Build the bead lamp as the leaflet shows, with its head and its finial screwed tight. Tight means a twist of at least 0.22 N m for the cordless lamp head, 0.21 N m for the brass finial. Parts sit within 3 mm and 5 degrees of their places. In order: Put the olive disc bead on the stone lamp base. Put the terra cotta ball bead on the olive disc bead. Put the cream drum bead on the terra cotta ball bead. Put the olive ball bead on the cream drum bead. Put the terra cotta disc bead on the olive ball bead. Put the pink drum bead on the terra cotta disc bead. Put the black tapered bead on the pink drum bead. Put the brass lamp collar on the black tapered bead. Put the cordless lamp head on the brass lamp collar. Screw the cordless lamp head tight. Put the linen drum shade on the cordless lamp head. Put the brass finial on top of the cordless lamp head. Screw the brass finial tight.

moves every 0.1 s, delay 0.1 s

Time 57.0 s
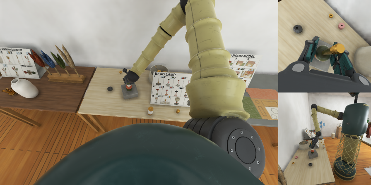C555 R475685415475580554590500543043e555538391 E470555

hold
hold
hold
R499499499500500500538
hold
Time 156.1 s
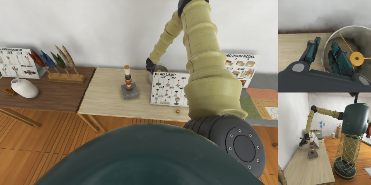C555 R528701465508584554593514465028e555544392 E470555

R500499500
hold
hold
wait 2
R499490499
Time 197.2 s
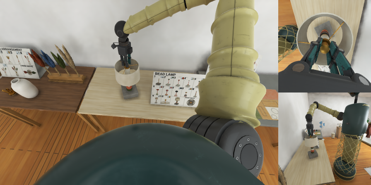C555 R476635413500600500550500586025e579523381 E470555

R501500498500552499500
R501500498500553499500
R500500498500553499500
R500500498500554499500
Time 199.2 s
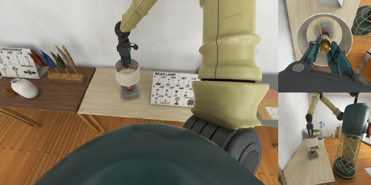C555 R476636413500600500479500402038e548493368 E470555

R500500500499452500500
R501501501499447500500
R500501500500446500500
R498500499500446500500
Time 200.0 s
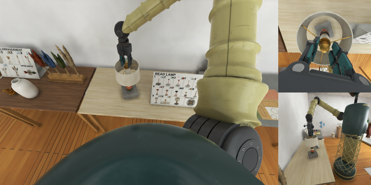C555 R476636413500600500597500475039e568509377 E470555

R499499499499446500500
R498500499499446500500
R499500500500447501500
R500500500500448501500
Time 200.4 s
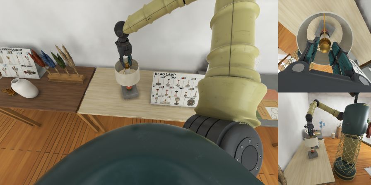C555 R476636413500600500584500554039e574517380 E470555

R500500500500448500500
R500500499500448500500
R499499499500449500500
R500500499499449500500
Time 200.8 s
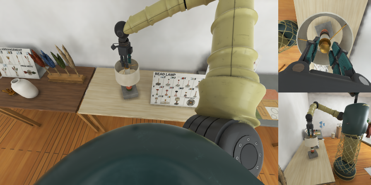C555 R476636413500600500522500598039e579523381 E470555

R499500499499449500500
R499500500500449500500
R499500500500449500500
R500500499500449500500
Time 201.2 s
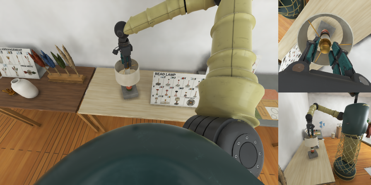C555 R476636413500600500448500585039e581528382 E470555

R500500499500449500500
R499500499499449500500
R499499500499449500500
R500500500500449500500
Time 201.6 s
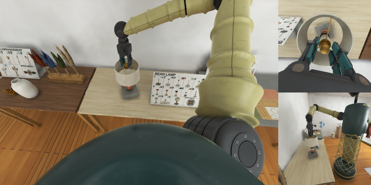C555 R476636412500600500403500525039e583532383 E470555

R500500499500449501500
R500500499500457500500
R499499500500476500500
hold
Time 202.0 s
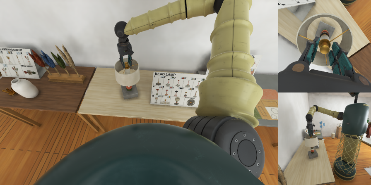C555 R476636413500600500409500459039e585535384 E470555

hold
hold
R500500499500512500476
R500500499500525500500
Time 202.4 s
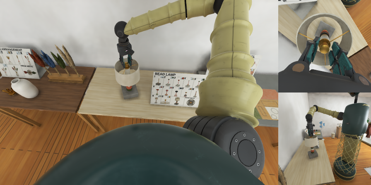C555 R476636413500600500409500459039e585535384 E470555

R500500499500537500500
R500499499500546500500
R500499499500550500500
R500499499500551499500
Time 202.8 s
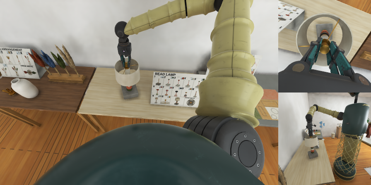C555 R476636413500600500401500517025e584533383 E470555

R500499499500552499500
R500499499500552500500
R500499499500552500500
R501499499500551499500
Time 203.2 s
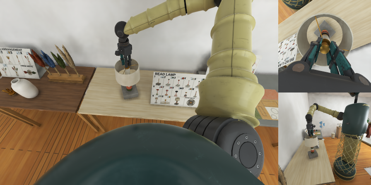C555 R476636413499600500441500581025e582529383 E470555

R501499499500551499500e495491498
R501499498501552499500
R501499498501552499500
R501499498500551499500
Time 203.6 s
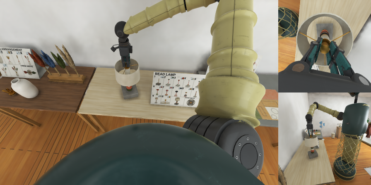C555 R476636413500600500515500599025e580525382 E470555

R501499498500552499500
R501499498500553499500
R501499498500554500500
R500499498500554499500
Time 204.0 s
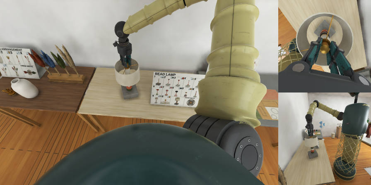C555 R476636413500600500580500560025e576519380 E470555

R500499498500554499500
R500499498500555499500
R500499498500554499500
R500499498500554499500
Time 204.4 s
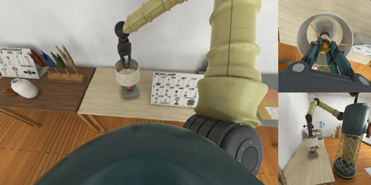C555 R476636413499600500599501483025e570512378 E470555

R500499498500554499500
R500499498500554499500
R500499498500554499500
R500499498500554499500
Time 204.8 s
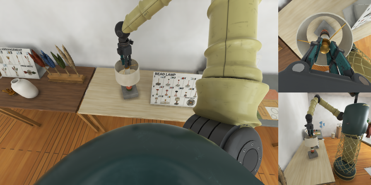C555 R476636413499600500556500417025e563504375 E470555

R500499498500555499500
R500499498500555499500
R500499498500544499500
R500499498500522499500
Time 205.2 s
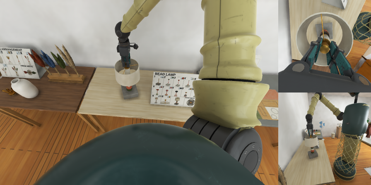C555 R476636413499600500479500402025e551494370 E470555

R500499499500506499500
hold
hold
R500499498500489500515
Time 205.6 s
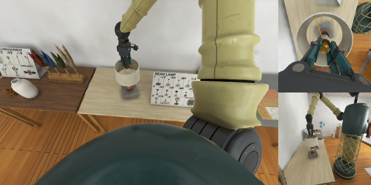C555 R476636413500600500468500405025e547492368 E470555

R500499498500475500514
R500499499500461500500
R500500500500452500500
R500501500499447500500
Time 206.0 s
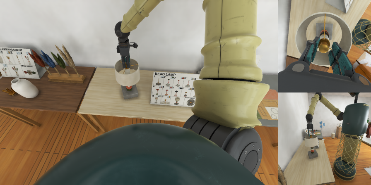C555 R476636413500600500511500401039e553496371 E470555

R500501500499446500500
R500500500500446500500
R500499499500447500500
R499499499500447500500
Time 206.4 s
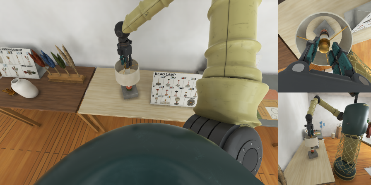C555 R476636413500600500580500440039e564506376 E470555

R499500500500446501500
R500501500500446501500
R500501500500446500500
R499500499500447500500
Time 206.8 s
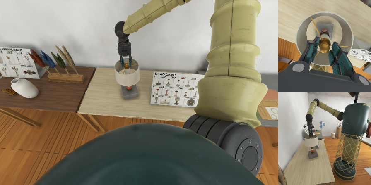C555 R476636413500600500599500516039e572514379 E470555

R499500499499447500500
R499499499499447500500
R500500500500448500500
R500500500500449501500
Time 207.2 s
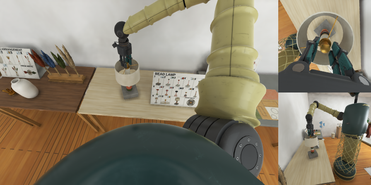C555 R476636413500600500557500582039e577521381 E470555

R500500499499449500500
R499500499500449500500
R499499500500449500500
R500500499499449500500
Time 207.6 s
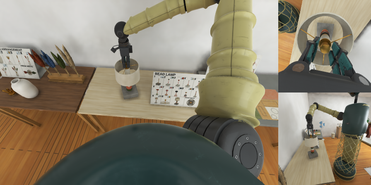C555 R476636413500600500484500599039e580526382 E470555

R500500499499449500500
R500500500500449501500
R499500500500449501500
R499499499500449500500
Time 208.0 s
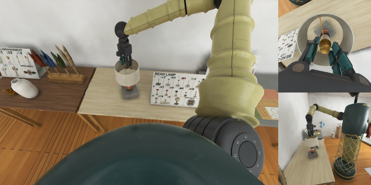C555 R476636413500600500419500559039e583531383 E470555

R500499499500449500500
R500500499500449500500
R500500500500449500500
R499500500500457500500
